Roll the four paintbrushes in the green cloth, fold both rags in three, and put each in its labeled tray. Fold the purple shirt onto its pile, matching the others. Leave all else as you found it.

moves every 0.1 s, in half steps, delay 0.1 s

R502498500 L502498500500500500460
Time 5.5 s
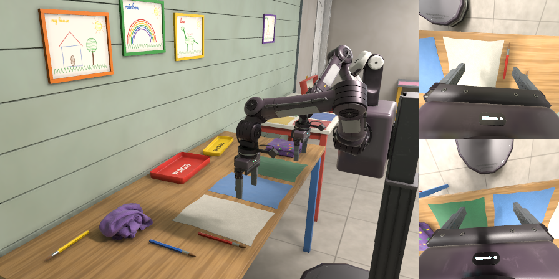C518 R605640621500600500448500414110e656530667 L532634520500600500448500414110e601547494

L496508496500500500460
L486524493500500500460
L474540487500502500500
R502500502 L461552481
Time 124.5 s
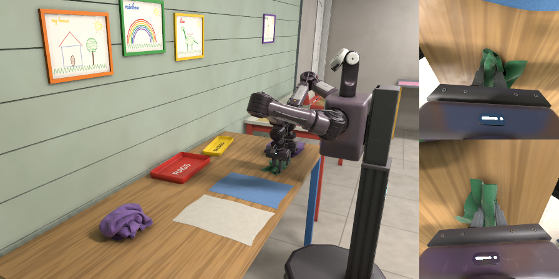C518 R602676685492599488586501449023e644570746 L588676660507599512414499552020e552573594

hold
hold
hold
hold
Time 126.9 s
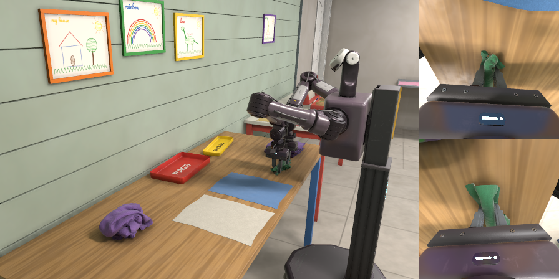C518 R602676685492599489586501449023e644570746 L588676660507599513414499551020e552573593

hold
hold
hold
hold
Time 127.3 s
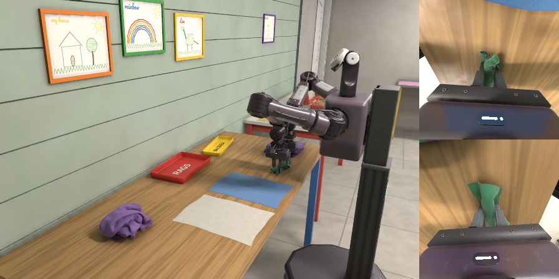C518 R602676685492599488586501449022e644570746 L588676660507599513414499551019e552573593

R502498498500500500525 L502500498498502500528
R502496500 L502496498
L502498500500500500500
hold
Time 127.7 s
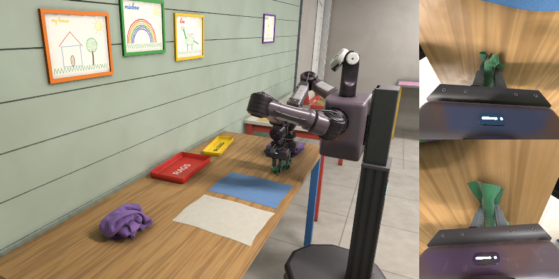C518 R602675685492599488586501449021e644570746 L588675660507599512414500552018e552573593

R502500498
L500498500
hold
hold
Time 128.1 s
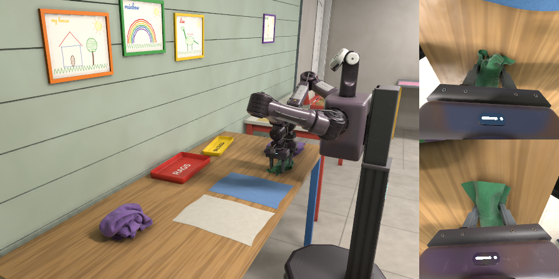C518 R602675685492599488586501449047e644570746 L588675660507599512414500552047e552573593

hold
hold
hold
hold
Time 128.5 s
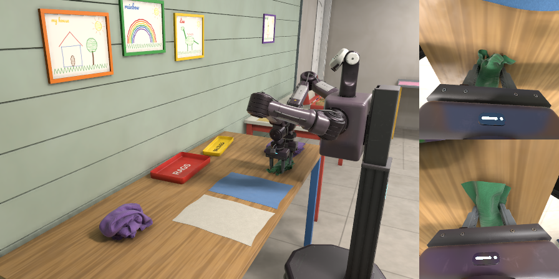C518 R602675685492599488586501449047e644570746 L588675660507599512414500552047e552573593

hold
hold
hold
R509478514500500500512 L491478486500500500512
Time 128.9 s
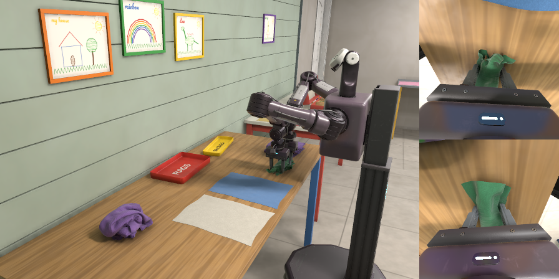C518 R602675685492599488586501449047e644570746 L588675660507599512414500552047e552573593

R517456525 L483456475
R517444523 L485444477
R513440516e542470504 L489442484
R504438508e534468499 L492438492e515468473
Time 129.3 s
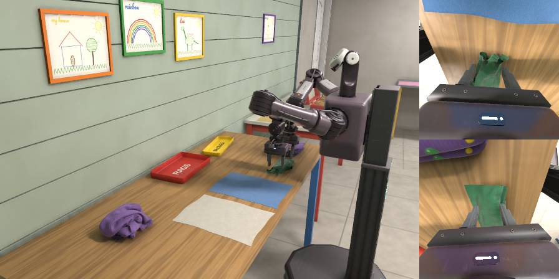C518 R605666689492599488586501449054e652566749 L585666656507599512414500552059e553570585

R500442504e524474495 L498442496e515468481
R500466500 L500464500
hold
R500500500
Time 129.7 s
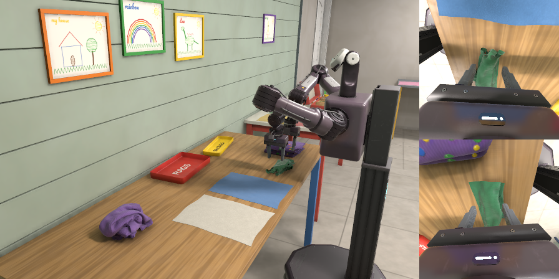C518 R605656690492599488586501449059e658560749 L584656655507599512414500552059e556564580

hold
hold
R504498498
L504498498
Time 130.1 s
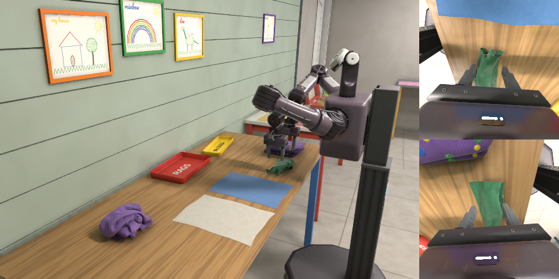C518 R605656690492599488586501449059e658560749 L584656655507599512414500552059e556564581

hold
hold
L502500500
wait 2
R502500502494500504530 L500500498508500496530
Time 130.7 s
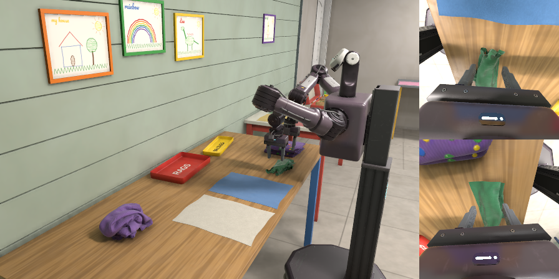C518 R605656690492599488586501449059e658560749 L584656655507599512414500552059e556564581

R504500504486500509500 L500500496514500491500
R506500504478500513500 L500498496520500489500
R506498506475500515500 L502498496525500485500
R506498508475500517500 L500500494527500483500
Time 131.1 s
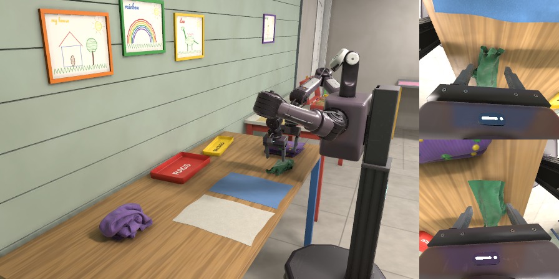C518 R606656691485596476586500449084e667565754 L584656655514596524414500552079e556568572

R506498508475500517500 L498500492527500485500
R508500508473500517500 L498498494527500485500
R508498508473500517500 L500498494525500483500
R506498508473500515500 L498498494525500483500
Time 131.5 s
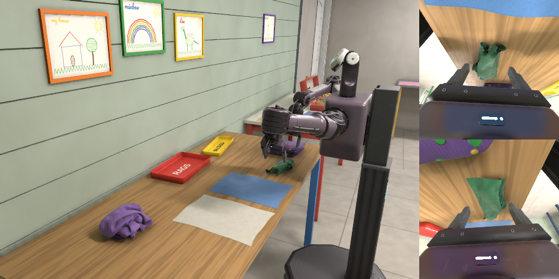C518 R607656693474587458586501449089e686577759 L583656654525587543414499552089e560579553

R506498510475500515500 L498496494527500485500
R506498510477500515500 L498496494525500485500
R506496508478500513500 L500496494521500485500
R506496506482500511500 L498498496518500489500
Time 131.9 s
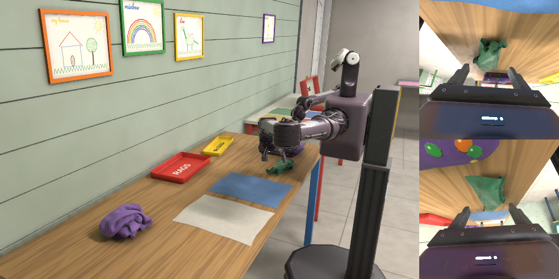C518 R608656695465574442586501449089e702587758 L583656653535574558414499551089e568588539

R504498504486500509500 L498498496512500494500
L500498498506500496500
R502498500
hold
